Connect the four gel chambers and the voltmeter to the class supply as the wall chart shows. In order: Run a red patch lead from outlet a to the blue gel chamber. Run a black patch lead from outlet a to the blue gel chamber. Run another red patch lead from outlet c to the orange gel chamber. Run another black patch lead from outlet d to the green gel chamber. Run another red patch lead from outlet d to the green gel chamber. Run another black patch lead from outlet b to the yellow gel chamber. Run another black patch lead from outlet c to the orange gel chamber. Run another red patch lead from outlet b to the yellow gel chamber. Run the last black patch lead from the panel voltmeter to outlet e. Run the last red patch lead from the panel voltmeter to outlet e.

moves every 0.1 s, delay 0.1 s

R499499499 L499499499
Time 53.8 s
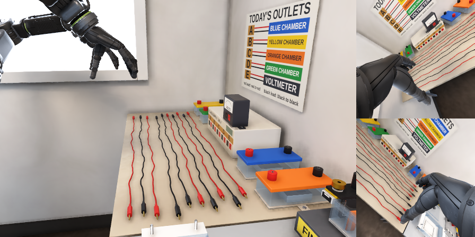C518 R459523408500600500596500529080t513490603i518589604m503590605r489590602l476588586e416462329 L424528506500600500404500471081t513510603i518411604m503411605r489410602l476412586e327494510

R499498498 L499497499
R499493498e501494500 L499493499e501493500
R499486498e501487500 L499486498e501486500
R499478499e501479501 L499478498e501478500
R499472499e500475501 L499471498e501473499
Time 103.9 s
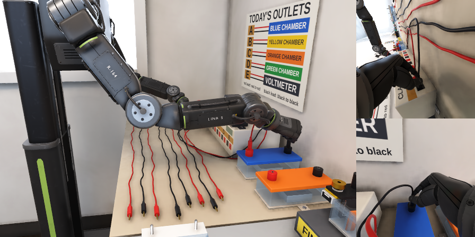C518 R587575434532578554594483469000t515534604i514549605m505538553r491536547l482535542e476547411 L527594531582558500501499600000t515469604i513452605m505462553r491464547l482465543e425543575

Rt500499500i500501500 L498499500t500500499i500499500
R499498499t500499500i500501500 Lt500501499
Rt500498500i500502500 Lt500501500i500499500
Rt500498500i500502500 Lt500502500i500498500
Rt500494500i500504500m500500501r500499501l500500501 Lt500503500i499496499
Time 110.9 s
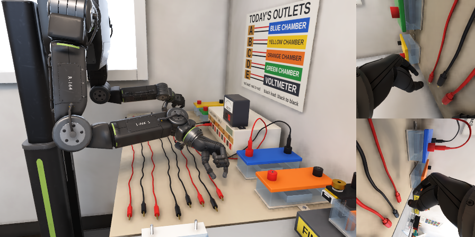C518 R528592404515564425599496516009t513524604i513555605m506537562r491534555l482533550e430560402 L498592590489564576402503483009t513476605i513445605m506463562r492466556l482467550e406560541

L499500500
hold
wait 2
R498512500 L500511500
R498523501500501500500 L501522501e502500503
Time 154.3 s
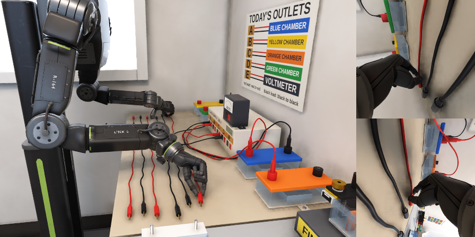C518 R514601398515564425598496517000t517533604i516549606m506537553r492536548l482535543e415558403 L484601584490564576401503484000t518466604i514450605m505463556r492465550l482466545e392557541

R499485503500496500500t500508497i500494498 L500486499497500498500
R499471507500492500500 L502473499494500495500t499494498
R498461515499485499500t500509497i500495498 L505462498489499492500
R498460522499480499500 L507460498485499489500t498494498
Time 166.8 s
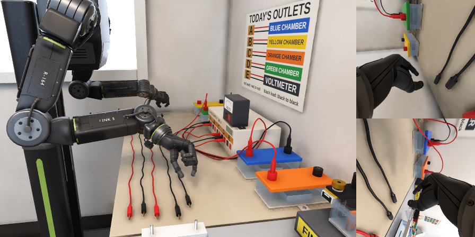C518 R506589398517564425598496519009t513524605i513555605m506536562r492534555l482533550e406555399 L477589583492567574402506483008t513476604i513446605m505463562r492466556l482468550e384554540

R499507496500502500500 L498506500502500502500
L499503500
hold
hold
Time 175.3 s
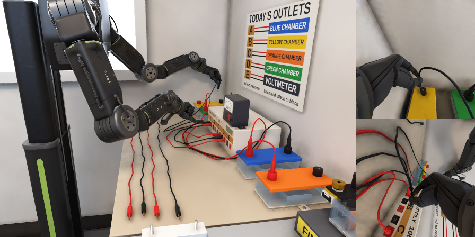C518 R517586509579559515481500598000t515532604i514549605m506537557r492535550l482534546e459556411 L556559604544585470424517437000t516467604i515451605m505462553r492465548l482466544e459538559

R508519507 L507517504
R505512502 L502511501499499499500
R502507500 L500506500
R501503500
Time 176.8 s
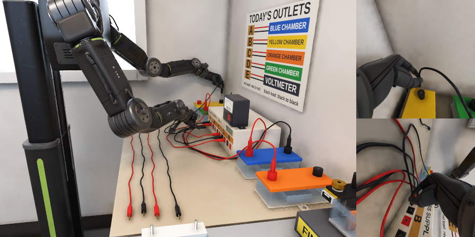C518 R521594513577559522472500596000t515532604i514549605m506537557r492535550l482534546e466554414 L560566606548580464426515434000t516467604i515451605m505462553r492465548l482466544e463533561

hold
hold
R504500499500502499500 L499505499496500499500
R507500499500504499500 L499510499493500498500
R508500500500504499500 L499512499493500498500
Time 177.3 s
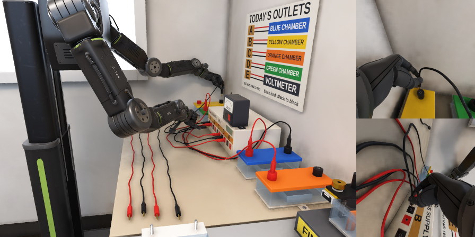C518 R522594513578559522473500596000t515532604i514549605m506537557r492535550l482534546e466554414 L560566606548579463426514434000t516467604i514451605m505462553r492465548l482466544e463533561

R507500500 L498509499
R506500500 L498506499
R506499500 L498505498
R505499500 L499505498
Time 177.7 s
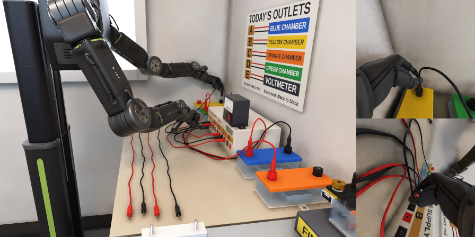C518 R524595513579559519476501597000t515532604i514549605m506537557r492535550l482534546e465554416 L560570606549577459427511433000t516467604i514451605m505462553r492465548l482466544e463532562

R505499500 L499505498
L499503499
R502499499
hold
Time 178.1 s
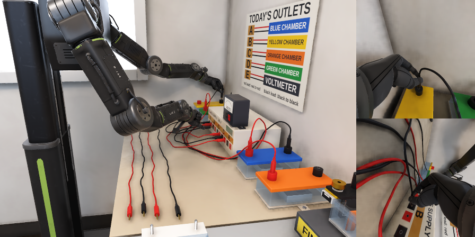C518 R526594514579559519476501597000t515532604i514549605m506537557r492535550l482534546e467553417 L560572606549577459427511433000t516467604i515451605m505462553r492465548l482466544e464531562

hold
hold
hold
hold
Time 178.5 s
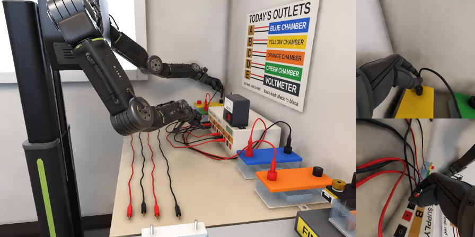C518 R526594514579559519476501597000t515532604i514549605m506537557r492535550l482534546e467553417 L560572606549577459427511433000t516467604i515451605m505462553r492465548l482466544e464531562

hold
R501499499t498503499i500496499m499499505r500499505l500499504 L499500498t496498499i499503499m500501509r500501507l500501506
R503500500t498507498i500492498m499499503r500500502l500500502 L499502498t497493498i500508498m500501507r500501505l500501505
R504500500m500500499r500501499l500501500 L499504498t498488496i501512496m500500502r500500501l500500501
R506500500t499509497i501491496m500500497r500500498l500500498 L499506498t500487495i502514495m500500497
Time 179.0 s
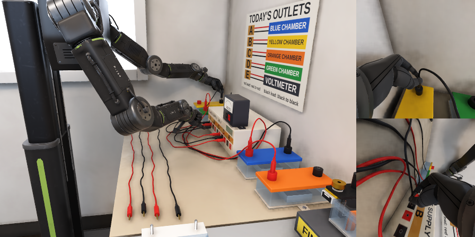C518 R526594514579559519476501597000t514532604i513548606m505536560r492534553l482533548e467553417 L560572606550577459427511433000t515467604i513451605m505463560r492466553l482467548e464531562

R509499501t500511496i502489496r500500498l500500498 L499509499t500486494i503515493l501499498
R512500501t500512495i502488495m500500497r499500498l500500498 L500512498m500500497r500500498l501499498
R512500501t500514495i502487495 L500513499r500500498
R513500501t500514494i503485494r500500498l500501498 L500513498i501515494m500500498r500500498l500500498
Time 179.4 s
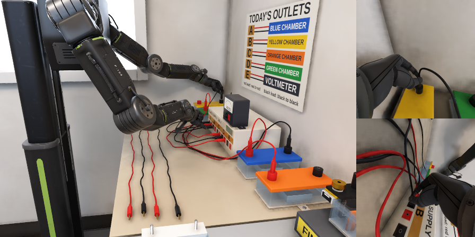C518 R528594514579559519476500597000t515533604i513548605m505537556r492535550l482534545e469552418 L560574606550576459427512433000t517466604i515451605m505463556r492466550l482466545e464530563

R515500501t499515494i503484493m500501498r500501498 L500514498m500500498r500499498l500500498
R515501501l500501498 L501516497
hold
hold
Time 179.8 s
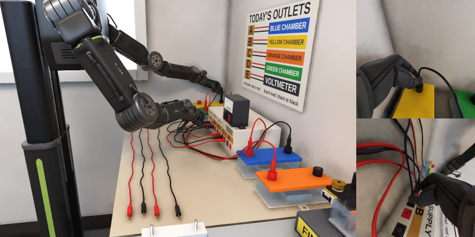C518 R530594514579559520475500597000t516534604i514549605m505538553r492535548l482535543e471551419 L560575606551576459427513433000t517466603i513451605m505463553r492465548l482465543e465527564

Rt498508498i501490497 L501512498m500499499r499499499l500499500
Rt497505499i500492498m500499501r500500501l501499501
Rt497505498m500499503r500500502l501499502
hold
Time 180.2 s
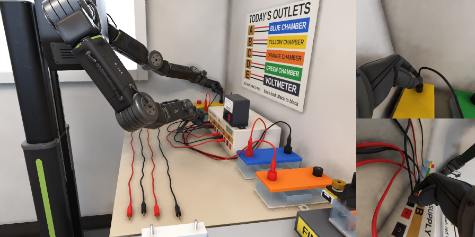C518 R530594514578559520475500597000t516534604i514549606m505537554r492535548l482534543e471551419 L560575606551576459427513433000t517466603i513451605m506462553r491464547l482465543e466526565

R510502500 L501510498
R506501499 L501506498
R503501498m500500501r500499501l500500501 L501502498
R499501498 L501498498
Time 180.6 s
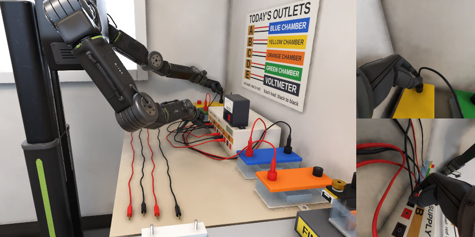C518 R530594514579559520475500597000t516533604i514549606m505537556r492535550l482534545e471551419 L560575606550576459427513433000t517466603i513451605m506462552r491464547l482465543e466527564

R497500498l500500501 L500496498
hold
Rt500506498
Rt500508498i502490497
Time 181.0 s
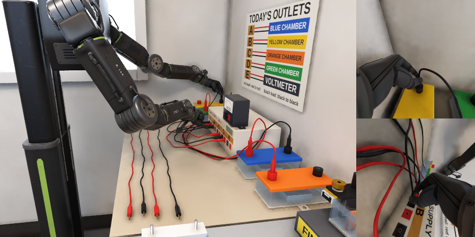C518 R529594514579559519476501597000t514533604i513549606m505537557r492534551l482534546e470552418 L560575606549577459427511433000t516467604i513452605m506462552r491464547l482465543e465529563

R499500498t500509497i502489496m500500499
Rt500510496i502487495r500501499l500500499 Lt500485494i502513495
Rt500507498i501490497 Lt500488496i502510497
Rt500502499i500497499r500500499 Lt500496499i501504499
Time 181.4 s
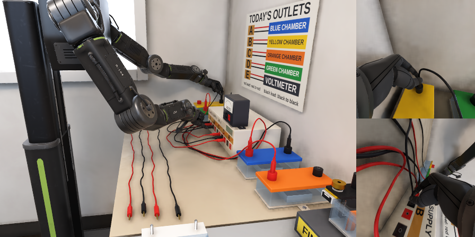C518 R529594514579558519476501597000t514534604i513549606m505537556r492535550l482534545e469552418 L560575606549577459427511433000t515467604i513452605m506462552r491464547l482465543e464530563

Rt500499500i500501500m500500501r500499501l500500501 Lt500501500i500500499
Rt500498500i500501500 Lt500501500i500499500
Rt500498500i500502500 Lt500502500i500498500
Rt500497500i500502500 Lt500502500i500498500
Rt500494500i500505499m500500501 Lt500504500i499497500
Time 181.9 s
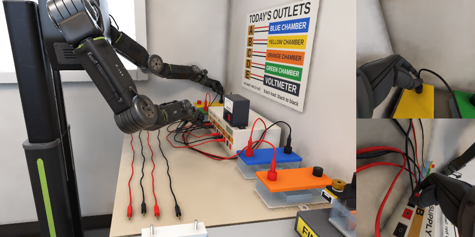C518 R529594514579559519476501597001t514531604i513552606m505537557r492534551l482534546e469552418 L560575606549577459427511433001t515470604i513450605m506462552r491464547l482465543e464530563

Rt500494500m500500502r500500502l500500501 Lt499504500m500500502r500500501l500500501
Rt499495500i499502499r500499502 Lt498504500m500501504l500502502
Rm500500502r500499502l500500501 Lt498503500i500498500m500503505r500502505l501502505
R498498499i500499500m500500502r500500502l500500501 L498497498m500500504r500501503l500501503
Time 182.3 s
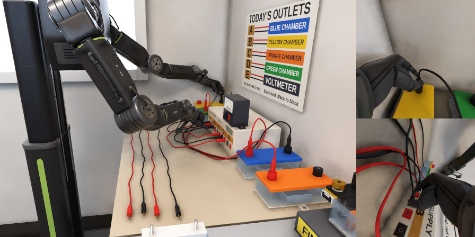C518 R529594514579559519476501597008t513525604i513556605m505537559r492534553l481534547e469552418 L560575606549577459427511433007t514474604i513447605m506463555r491464548l482466544e464530563

R492492495501502500500r500500502l501499503 L494490499502500501500m500500503r501502504
R484484490501504500500m500500502 L489481499504501501500t499501500m500500502r500501503l500500501
R476477479501510500500r500500501 L481475496509502503500m500500502r500501503
R472473468501515500500 L475472491514503505500m500500502r500500503l501501503
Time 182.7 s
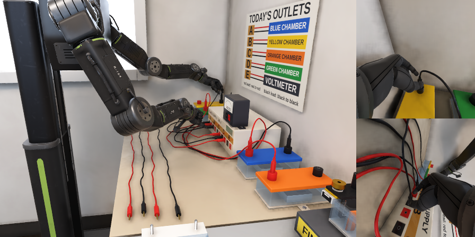C518 R526592512579559517478500598009t513524604i513555605m506537561r492533555l482533550e467553417 L559572606548578461426512434008t513476604i513445605m506464559r492467553l482466547e462532562

R472474455501520500500m500500501 L470475484518504506500l500500501
R475478447501523500500 L468479478520504507500m500500502l500500501
R478482442501524500500 L466484475521504507500l500500501
R480486439501524500500 L465488473521504508500m500500502
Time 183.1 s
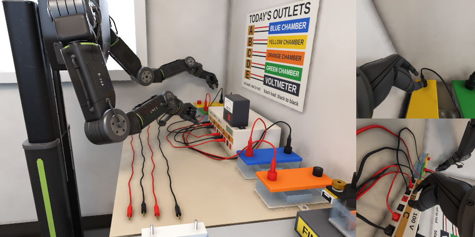C518 R518584498581559502499498600008t513524604i513555605m506537562r492534555l482533550e451559410 L549564602541588476423519440009t513476604i513445605m506464561r492467556l482467549e454543557

R482488438501524500500 L464492473520504508500e469523484
R483490437501525500500 L463496472520504509500e469521484
R484492436501525500500 L462499473520504509500
R485495436500525500500 L461501473521504509500
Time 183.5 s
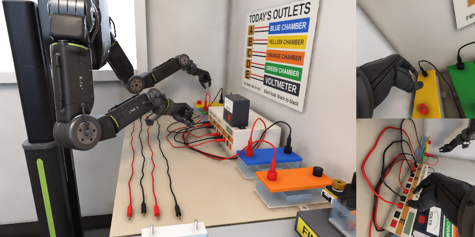C518 R512580478578560481526497597008t513524604i513555605m506537562r492534555l482533550e433560403 L537562594532595496418525448009t513476604i513445605m506464562r492467556l482467550e443551552

R486496436500524500500 L459504474521504510500
R488497436500524500500 L458506475520504510500
R488498436501524501500 L457509476520503511500
R489500435501525501500 L456510478520503511500
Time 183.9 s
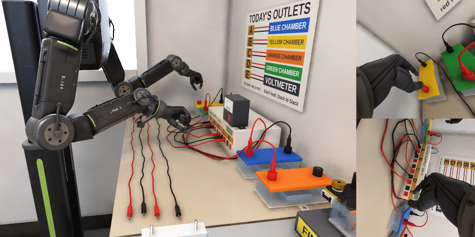C518 R508578456570561462550496586008t513524604i513555605m506537562r492534555l482533550e418557398 L524563586522596517414527458009t513476604i513445605m506464562r492467556l482467550e430557548

R490501435501525500500 L454513479520503511500
R490502435500524500500 L453514480519503512500
R490503435500524500500 L452517482519503512500
R491505435501524501500 L451519483519503513500
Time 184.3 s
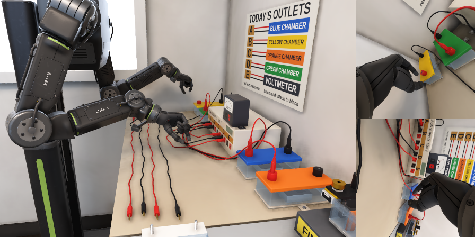C518 R505579434557562446571496570008t513524604i513555605m506537562r492534555l482533550e406553396 L508567580511592538409525466009t513476604i513445605m506464562r492467556l482467550e416560543

R492506435501524501500e481491498 L450521485519503513500
R492508436501524501500e485493499 L449523486519503513500e448493493
R493510436500524500500e489495501 L449526488518503514500e448489495
R493512436500524500500 L449528489518504514500e449486496
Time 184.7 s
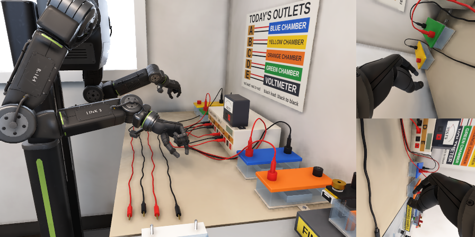C518 R502581413540563434587496549008t513524604i513555605m506537562r492534555l482533550e399550395 L492574575500582557405518474009t513476604i513445605m506464562r492467556l482467550e399559539

R494516437501524501500 L450532490517504514500e453484498
R495520441501523501500 L453535491517504513500e458484496
R496523452501518501500 L462534493513503510500e469487494
R497524465500513500500 L473530495509502507500e480491493
